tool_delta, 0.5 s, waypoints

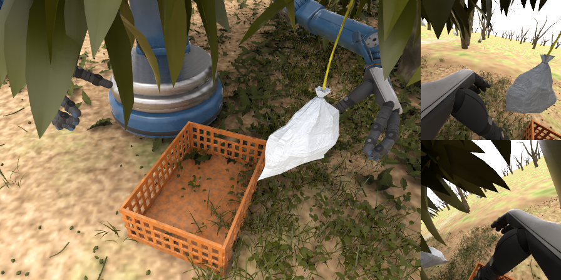R -309 398 645, 86 47 -20, -20 -6 -98, 136, tips 21 -15 175, 30 148 177, 6 149 178, -18 150 173, -40 147 146. L 361 493 615, -63 71 -31, -38 7 92, 136, tips 21 16 175, 30 -149 177, 6 -149 178, -18 -150 173, -40 -147 146. Camera 956, -1 64 76, 100 1 0

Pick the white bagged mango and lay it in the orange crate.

R500500499500500500500 L517479522481499504500t500500500i500500500m500500500
